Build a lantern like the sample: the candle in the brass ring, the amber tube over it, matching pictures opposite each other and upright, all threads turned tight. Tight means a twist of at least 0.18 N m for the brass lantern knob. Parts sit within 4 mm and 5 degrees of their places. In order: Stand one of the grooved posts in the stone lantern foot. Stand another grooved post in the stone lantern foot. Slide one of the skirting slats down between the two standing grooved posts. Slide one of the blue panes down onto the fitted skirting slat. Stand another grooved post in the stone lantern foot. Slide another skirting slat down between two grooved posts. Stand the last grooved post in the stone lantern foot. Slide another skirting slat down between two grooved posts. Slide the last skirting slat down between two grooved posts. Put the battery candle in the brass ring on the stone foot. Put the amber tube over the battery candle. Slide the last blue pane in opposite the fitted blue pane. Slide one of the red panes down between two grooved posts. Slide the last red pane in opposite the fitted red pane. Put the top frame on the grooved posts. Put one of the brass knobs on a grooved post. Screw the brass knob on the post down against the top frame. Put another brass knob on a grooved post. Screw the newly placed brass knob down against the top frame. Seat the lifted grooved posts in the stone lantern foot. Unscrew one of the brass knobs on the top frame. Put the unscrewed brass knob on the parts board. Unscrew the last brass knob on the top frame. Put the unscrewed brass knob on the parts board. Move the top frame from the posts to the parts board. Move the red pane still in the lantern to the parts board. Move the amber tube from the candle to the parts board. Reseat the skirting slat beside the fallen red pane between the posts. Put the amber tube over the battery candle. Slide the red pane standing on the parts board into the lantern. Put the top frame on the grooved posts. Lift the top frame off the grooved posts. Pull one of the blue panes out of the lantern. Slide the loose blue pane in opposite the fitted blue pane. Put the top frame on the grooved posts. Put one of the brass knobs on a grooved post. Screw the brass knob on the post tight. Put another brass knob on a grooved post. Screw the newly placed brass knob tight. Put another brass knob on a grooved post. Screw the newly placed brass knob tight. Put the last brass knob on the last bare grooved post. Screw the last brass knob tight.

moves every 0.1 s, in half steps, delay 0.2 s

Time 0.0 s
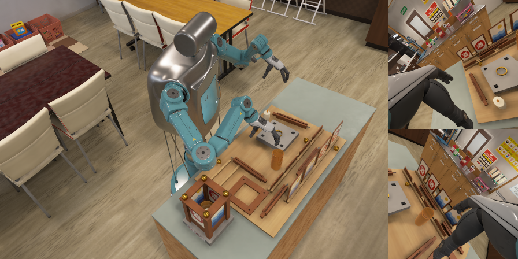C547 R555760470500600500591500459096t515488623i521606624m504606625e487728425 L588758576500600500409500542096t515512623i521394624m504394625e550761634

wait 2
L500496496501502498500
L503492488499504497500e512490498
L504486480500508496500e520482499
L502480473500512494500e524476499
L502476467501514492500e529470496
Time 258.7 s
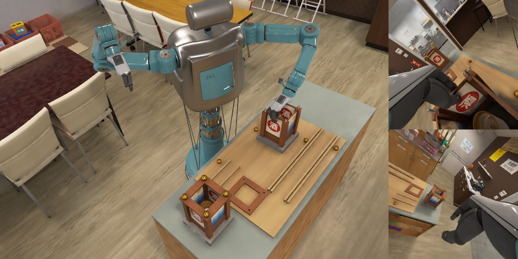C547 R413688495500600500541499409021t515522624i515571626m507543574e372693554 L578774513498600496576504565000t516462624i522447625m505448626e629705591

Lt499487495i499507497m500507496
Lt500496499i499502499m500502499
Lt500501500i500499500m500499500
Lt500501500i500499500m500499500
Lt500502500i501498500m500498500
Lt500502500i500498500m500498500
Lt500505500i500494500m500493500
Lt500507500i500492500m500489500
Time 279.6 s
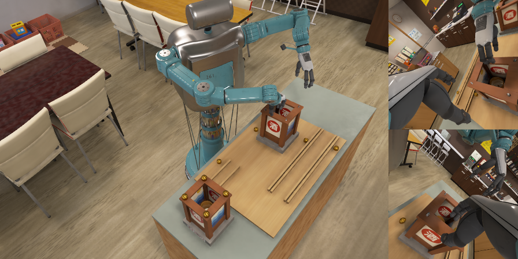C547 R575758513501600505573495569046t515516624i521577625m505577625e489713501 L613739544500600500476500597080t516499624i524406627m507403625e627705637

R416486473501536503500 L445502504500538500500t500488500i500513500m500512500
R418486474501536503500 L443502503500538500500t500496500i500512500m500512500
R417486472499538502500 L437500501500538500500t500498500i500505500m500505500
R415488471499538502500 L432498497502538501500t500498500i500505500m500504500
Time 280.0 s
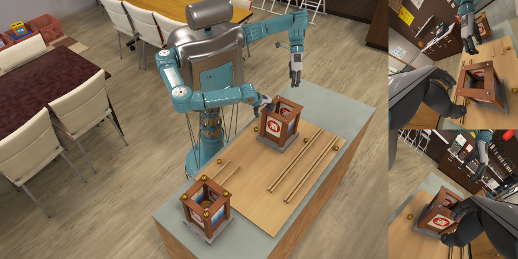C547 R557754506502600505589496546046t515516624i521577625m505577625e465708489 L601739545500600500504500600053t515485624i524418625m507418625e627705636

R417488472501538503500e404472499 L425496494502538501500m500502500
R417488470501538503500e410472505 L421492488500538500500i500502500
R417486470499538502500e409478512 L410486478499534502500t500492499i500505499m500505499e509452428
R417488472501536503500e412484517 L401482468499528502500t500499500i501500500m500501500e502438406
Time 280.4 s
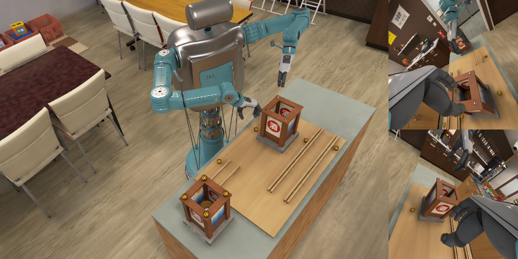C547 R539752500502600504598497519046t515516624i521577625m505577625e443703487 L587739545501600501532499595043t515482624i524425625m507425625e629702630

R417486470501536503500 L400484459500518500500i500499500m500499500e493430392
R415486469501538503500 L404498454
R417486470499538502500 L422536463499504502500
R417488472499538502500 L444574478499504502500
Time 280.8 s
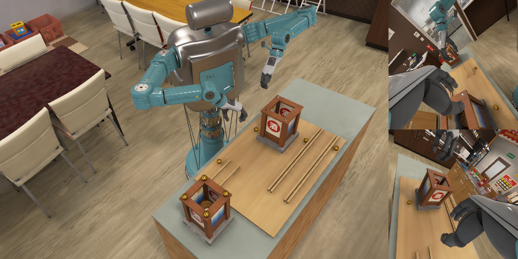C547 R522749494502600503600498491046t515516624i521577625m505577625e424699490 L567736539501600500551499586038t515479624i524427625m507427625e630689611

R418486472499538502500 L472600493499504502500
R419486470499538502500 L493610506
R417488470499538502500 L507612516e511560494
R417486470501538503500 L514610518498502499500
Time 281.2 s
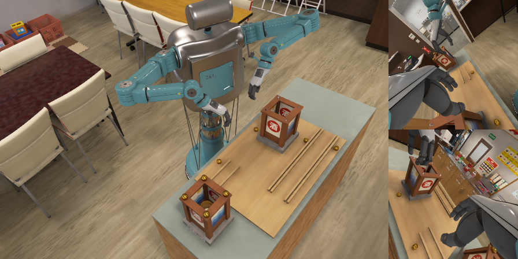C547 R504746487503600502593498463046t515516624i521577625m505577625e407699498 L554749533501600501554499584040t515480624i524425625m507425625e627689593

R417486470501536503500 L516608519
R417486470499536502500 L518608520
R417488472499538502500 L520610521500502500500
R417488472499538502500 L519608518
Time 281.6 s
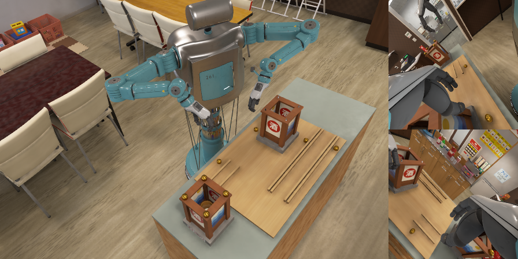C547 R486743481502600502579499439046t515516624i521577625m505577625e394701508 L556773537500600500554500584040t515480624i524425625m507425625e629703593

R417486470499538504500 L517604517e496554509
R419486470499538504500 L514598514
R425488473501534503500 L509584510
R434490476499530502500 L504568506
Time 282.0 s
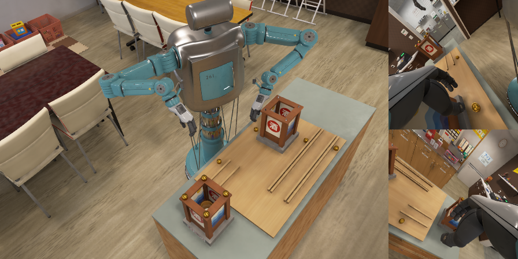C547 R468740474501600500559499419046t515516624i521577625m505577625e385703518 L560796541500600500555499583040t515480624i524425625m507425625e629717596

R461494485499518502500 L502538501
R487498495
L501502498
R500500500500500500500
